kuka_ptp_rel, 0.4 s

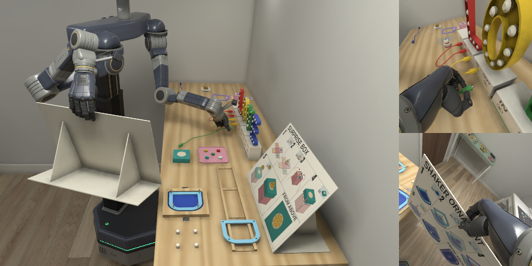R joints 107 83 -49 103 65 -111 42, 266 -568 1221, -5 9 -99, 46 -88 -11, 0, tips 18 46 122, 20 59 125, 5 54 125, -11 48 119, -28 54 110. L joints -44 40 36 57 -64 -95 136, 548 152 891, 43 15 -89, 42 -91 5, 2, tips 19 -34 107, 18 -56 108, 7 -46 62, -10 -43 56, -22 -42 51. Torso joints 672. Base. Camera 914 -1302 1667, -30 83 -47, 93 37 4

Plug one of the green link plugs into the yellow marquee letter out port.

L: PTP_REL {A1 1.46, A2 0.57, A3 -0.50, A4 -1.22, A5 -0.11, A6 1.72, A7 -1.31}
L: GRIP(0.0)
